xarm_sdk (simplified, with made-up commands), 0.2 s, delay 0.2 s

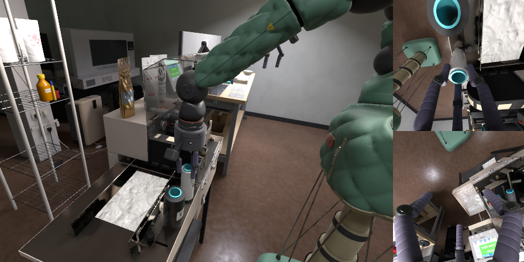R 471 -152 1301, 0 0 -100, 0 100 0, 102. L 624 295 1043, 0 -7 -100, 94 34 -2, 38. Camera 484 745 1394, 24 -87 -43, -95 -31 8
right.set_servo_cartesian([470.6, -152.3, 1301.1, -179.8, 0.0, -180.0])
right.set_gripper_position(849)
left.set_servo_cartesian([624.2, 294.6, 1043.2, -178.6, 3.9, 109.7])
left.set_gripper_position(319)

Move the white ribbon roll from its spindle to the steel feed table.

right.set_servo_cartesian([470.6, -152.4, 1301.1, -179.8, 0.0, -180.0])
right.set_gripper_position(850)
left.set_servo_cartesian([624.7, 293.8, 1033.4, -178.7, 3.9, 109.7])
left.set_gripper_position(240)
